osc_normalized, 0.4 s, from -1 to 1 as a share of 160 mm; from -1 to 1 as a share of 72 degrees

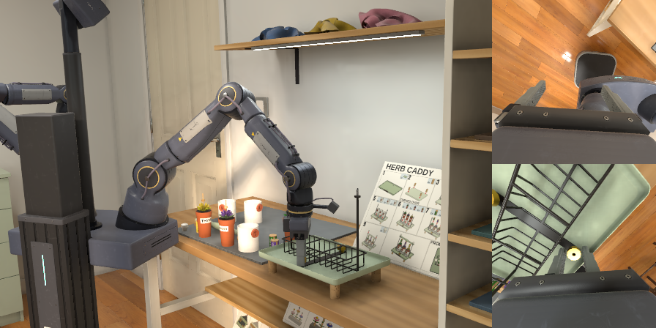R -3 -687 70, 0 0 -100, -98 -22 0, 32. L 221 269 288, 0 0 -100, 0 -100 0, 110. Base. Camera -1307 -1115 564, 90 40 -17, 40 -92 -4

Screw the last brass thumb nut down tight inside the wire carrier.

[0.004, 0.000, 0.001, 0.001, 0.000, 0.686, 0.41, -0.002, 0.000, 0.001, 0.000, 0.000, 0.000, -1.00, 0.000, 0.000, 0.000]
